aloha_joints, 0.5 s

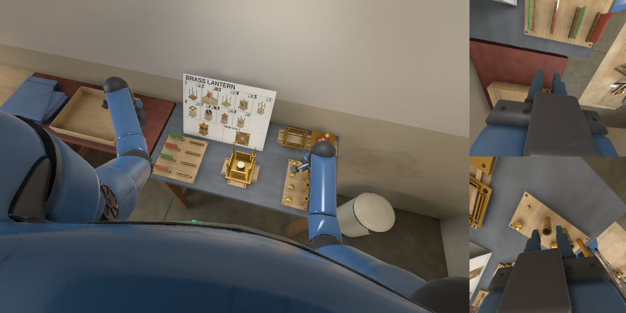R joints -5 8 84 -5 -87 50, 504 -201 96, 9 -8 -99, -70 -71 0, 34. L joints 38 30 67 0 -96 -128, 499 543 176, 0 0 -100, -100 0 0, 22. Torso joints 815. Base. Camera 91 16 940, 43 12 -89, 26 -97 0
[0.662, 0.518, 1.163, -0.005, -1.680, -2.236, 0.23, -0.082, 0.141, 1.463, -0.090, -1.523, 0.865, 0.36, 0.815, 0.000, 0.000, 0.000]

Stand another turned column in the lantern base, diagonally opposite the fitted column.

[0.662, 0.518, 1.162, -0.005, -1.680, -2.235, 0.23, -0.086, 0.140, 1.461, -0.094, -1.521, 0.869, 0.00, 0.815, 0.000, 0.000, 0.000]
